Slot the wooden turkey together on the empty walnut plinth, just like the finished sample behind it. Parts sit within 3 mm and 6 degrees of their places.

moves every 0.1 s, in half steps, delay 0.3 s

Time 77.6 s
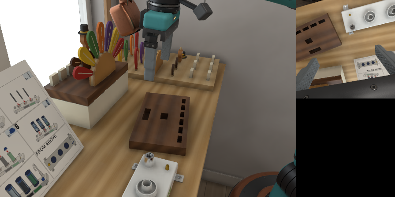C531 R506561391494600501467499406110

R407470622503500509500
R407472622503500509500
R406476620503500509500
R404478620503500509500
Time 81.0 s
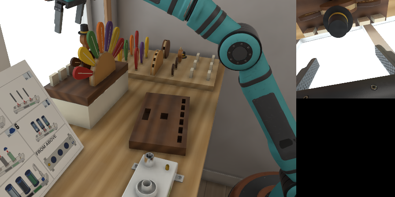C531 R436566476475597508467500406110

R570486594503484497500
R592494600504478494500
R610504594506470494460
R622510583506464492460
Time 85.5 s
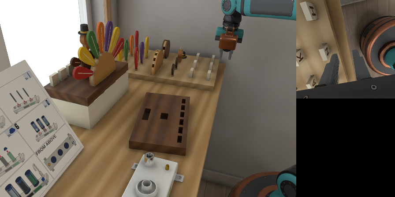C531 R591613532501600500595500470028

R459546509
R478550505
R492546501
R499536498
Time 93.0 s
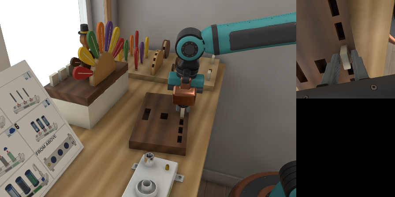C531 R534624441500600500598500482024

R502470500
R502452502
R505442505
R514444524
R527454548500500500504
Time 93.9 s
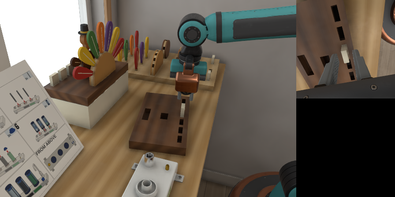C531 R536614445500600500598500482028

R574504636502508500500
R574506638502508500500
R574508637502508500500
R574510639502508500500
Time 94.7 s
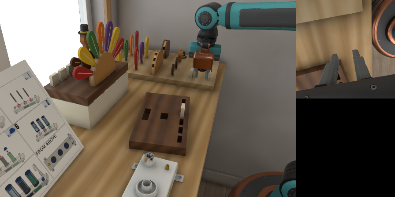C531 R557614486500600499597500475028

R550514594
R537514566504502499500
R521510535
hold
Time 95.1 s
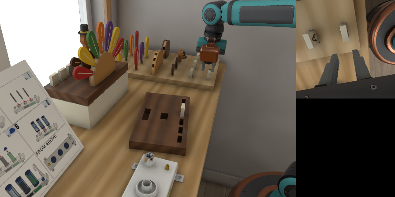C531 R568616506500600499596500471028

R504502505
hold
hold
R501498497
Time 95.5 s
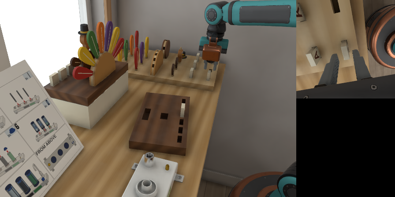C531 R571618513500600500595500470028

hold
hold
R501496496
hold
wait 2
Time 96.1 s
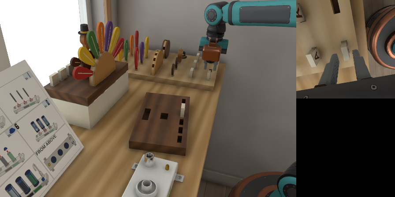C531 R571618513500600500595500470028

hold
R501514497
R501528497
R501540497500502500500
R502542499
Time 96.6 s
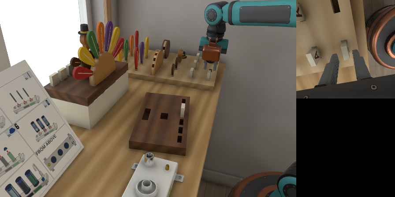C531 R571618512500600500595500470028

R502530499
hold
hold
R501500497500500500472
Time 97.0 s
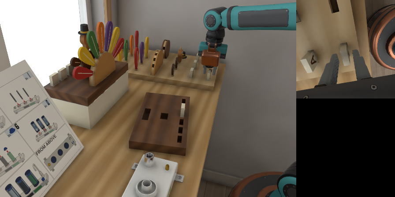C531 R571624512501600500595500470028

hold
hold
hold
R502496499
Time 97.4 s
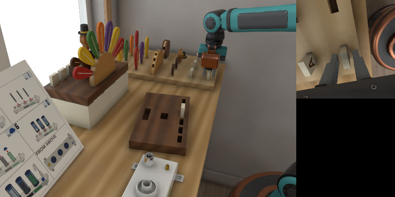C531 R571626512500600500595500469016

R502484499
R501470497
R501452496
R497440490
R490440468
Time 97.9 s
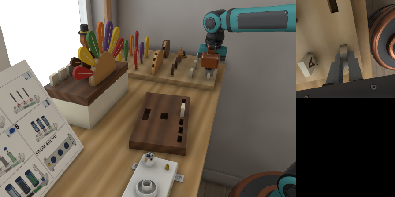C531 R571625512501600500595499469011

R481448441500498500500
R469460405
R460472381500496500500
R454480361500494500500
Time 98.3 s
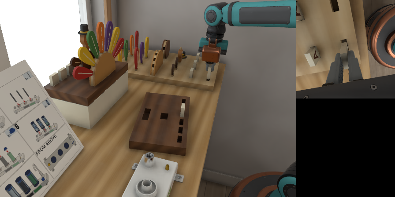C531 R571618511500600500595500469011

R451484356
R449488352499494502500
R449492352497494503500
R448494353496494501500
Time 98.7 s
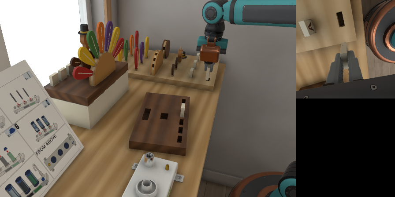C531 R565612495501600501596499471011

R449496352498494501500
R446496353498494501500
R445498353498494501500
R443500355498494500500
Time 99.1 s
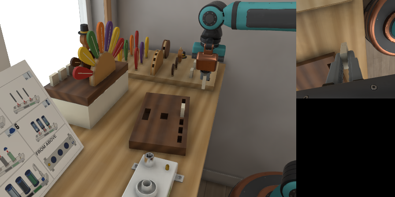C531 R557611472501600501597500474011

R442502356498494500500
R440504356498494500500
R439504356497494503500
R436508358497494503500
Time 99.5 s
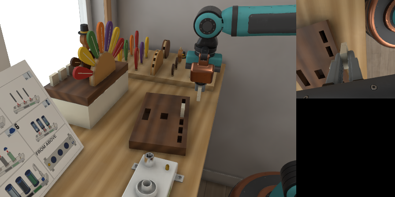C531 R547611446501600501597499478011

R436510362496494501500
R442514375498496500500
R449518396
R464520427
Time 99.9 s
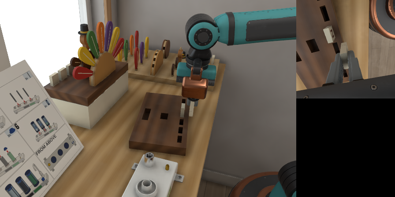C531 R538611427500600501598500480011

R480520459
R492514481
R499508494
hold
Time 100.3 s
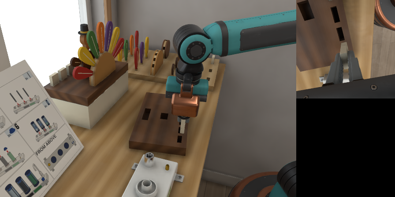C531 R529614409501600500598500482011

hold
hold
hold
hold
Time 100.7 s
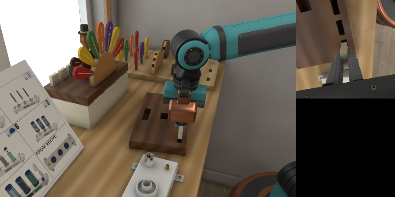C531 R528616407500600500598500482011

hold
R503498504
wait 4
R502500502
R502504500500498500500
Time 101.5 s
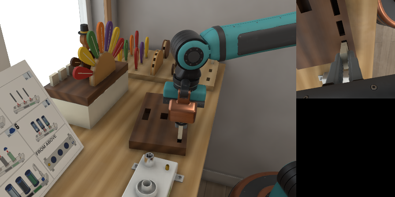C531 R528616407500600500598500482011

R502508500
R502510500
R502510500
R502512502
R502512502
R502512502
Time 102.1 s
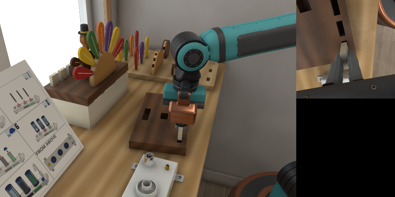C531 R528618407500600500599500483011

R502512500
R502512500
R502514500
R502512500
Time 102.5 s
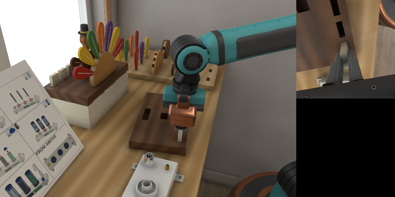C531 R528620407500600500599499483011

R502512500
R502512502
R502510502
hold
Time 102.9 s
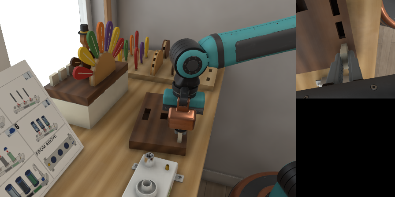C531 R528622407500600500599500483011

hold
hold
hold
R502498500500500500513
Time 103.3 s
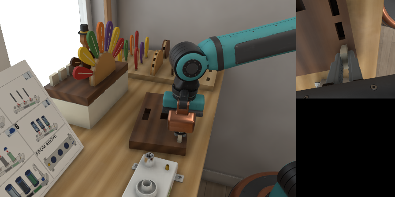C531 R528624407500600500599499483011

hold
hold
hold
R502490502
R502478502
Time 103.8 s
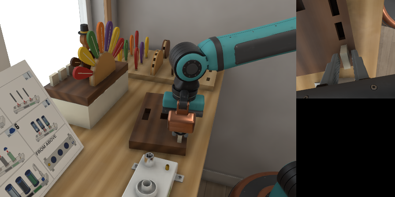C531 R528624407501600500599499483024

R502462502
R502448502
R506444511
R513452530
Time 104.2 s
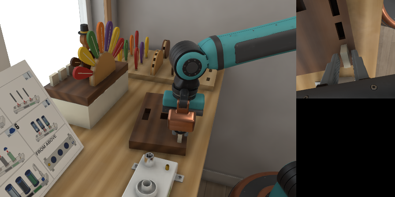C531 R528623407501600500599499483024

R525462561500500500504
R536470593502502500500
R547478618504502499500
R554482633506504499500
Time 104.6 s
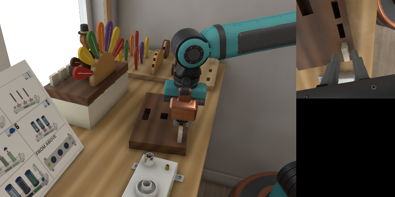C531 R529615410500600500599499483024

R555488638506504499500
R556490640508504499500
R557494642508504499500
R557496644508504498500
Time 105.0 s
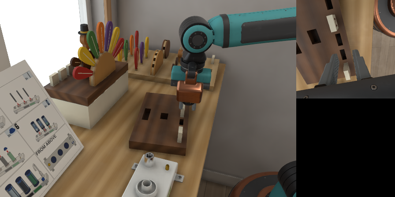C531 R536612428501600501598499482028

R557498644508504498500
R556498644508504498500
R557500643509504496500
R558500643509504496500
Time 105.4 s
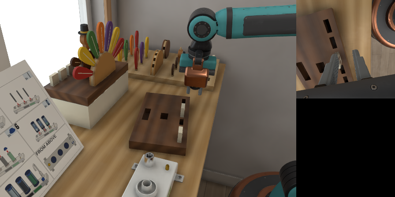C531 R544611450501600504598500480028

R556500643510504498500
R557502643508504498500
R556502643508504498500
R557504643508506498500
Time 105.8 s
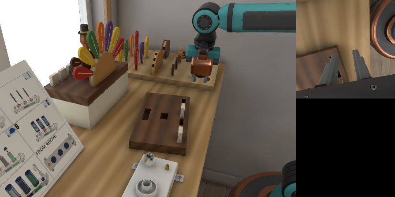C531 R553611472503600507597499478028

R556504643510506498500
R557504642510504498500
R557504644510504497500
R555506645510504497500
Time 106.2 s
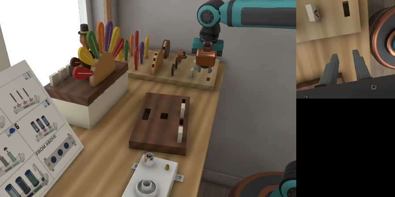C531 R561612495503599510597499475028

R556506644
R556508642508504498500
R557508642508504498500
R556510642508504498500
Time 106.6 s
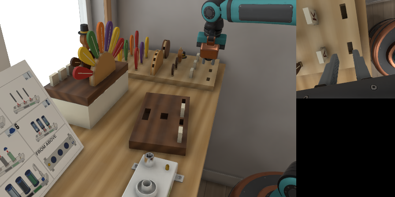C531 R570612517504599514596500473028

R554512638508504498500
R550514631
R544514608
R531514580
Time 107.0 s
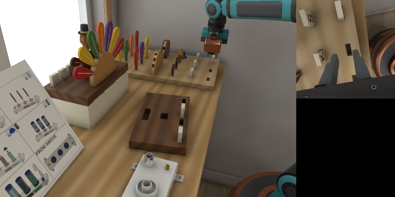C531 R578614540505598517596500471028

R519512548
R510506524
hold
hold
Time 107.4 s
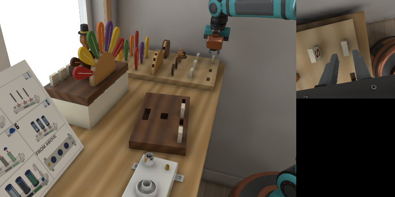C531 R585617556506598518595500470028

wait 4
R501496496
hold
hold
R501514496502500499500
R501530496
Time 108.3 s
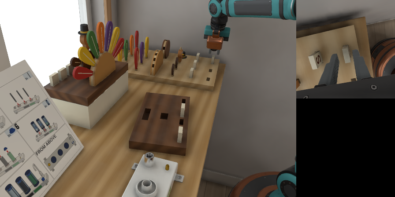C531 R586617559506598519595500470028

R501544496
R501544496502500499500
R501532496
hold
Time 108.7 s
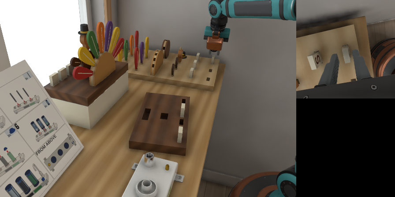C531 R586619558507598520595500470028

hold
R501498497500500500472
hold
hold
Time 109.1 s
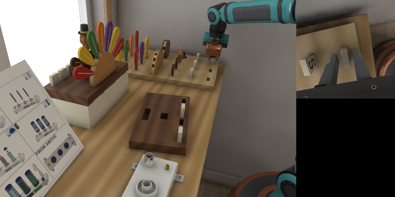C531 R585625558507598520595499470028

hold
hold
hold
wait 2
R501496497
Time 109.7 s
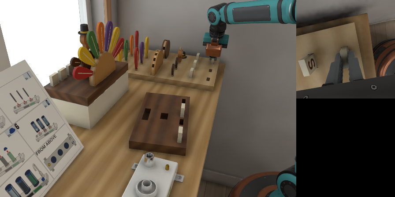C531 R585626558507598520595499470011

R501484497
R501470497
R501452496
R499442490
R492444467
R481450441
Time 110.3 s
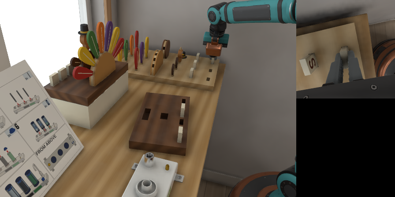C531 R586624558507598520595499470011

R472460406
R464464379500498500500
R458468362
R456472354501496502500
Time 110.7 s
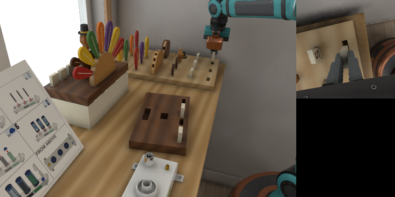C531 R584615553507598520595499470011

R456476352501496502500
R456478350499494502500
R455478351
R454480351498494501500
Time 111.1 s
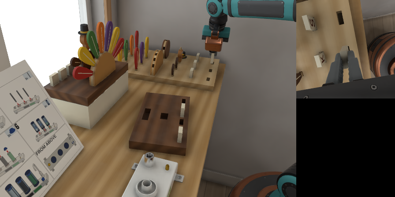C531 R578611535507598521596499471011

R454482351
R453484353498496501500
R452484353498496501500
R450488352496494501500
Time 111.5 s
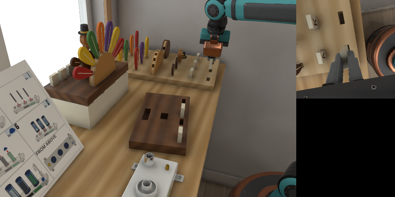C531 R571608512506597521596500473011

R447488353
R446490353498494500500
R444494353
R442496353498496500500
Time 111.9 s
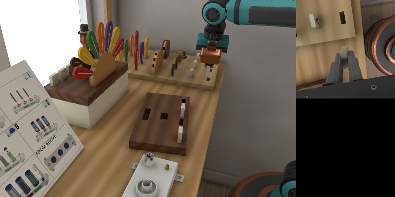C531 R563605489506597522597500476011

R442500355496496501500
R439502356496496501500
R438508358496494501500
R433514359
